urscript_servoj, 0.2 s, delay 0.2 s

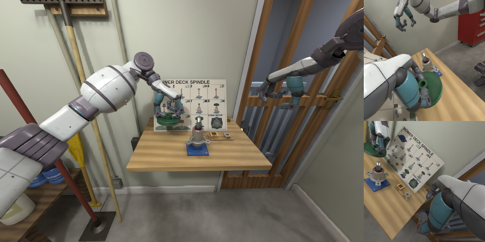R joints 106 66 -34 112 -98 94 -160, 683 -367 217, -1 0 -100, 95 31 -1, 29, tips 24 23 133, 24 92 135, 9 54 93. L joints 117 26 -56 77 109 -99 -38, 767 31 135, -20 3 -98, 14 99 0, 12, tips 24 -35 133, 26 -78 135, 9 -56 78. Torso joints 283. Camera 269 -4 380, 88 -4 -47, -5 -100 0
servoj([1.8565, 1.1524, -0.5979, 1.9523, -1.7103, 1.6378, -2.7862]) # right
rq_move(192) # right
set_thumb([0.024, 0.023, 0.133]) # right
set_index([0.024, 0.092, 0.135]) # right
set_middle([0.009, 0.054, 0.093]) # right
servoj([2.0351, 0.4458, -0.9691, 1.3395, 1.9058, -1.7227, -0.6686]) # left
rq_move(229) # left
set_thumb([0.024, -0.035, 0.133]) # left
set_index([0.026, -0.078, 0.135]) # left
set_middle([0.009, -0.056, 0.078]) # left
set_torso([0.283])

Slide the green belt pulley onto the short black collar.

servoj([1.8576, 1.1525, -0.5971, 1.9536, -1.7096, 1.6382, -2.7848]) # right
rq_move(191) # right
set_index([0.024, 0.093, 0.135]) # right
servoj([2.1234, 0.3106, -0.9748, 1.2640, 1.9274, -1.7596, -0.6364]) # left
rq_move(255) # left
set_thumb([0.025, -0.046, 0.128]) # left
set_index([0.029, -0.065, 0.129]) # left
set_middle([0.009, -0.055, 0.079]) # left
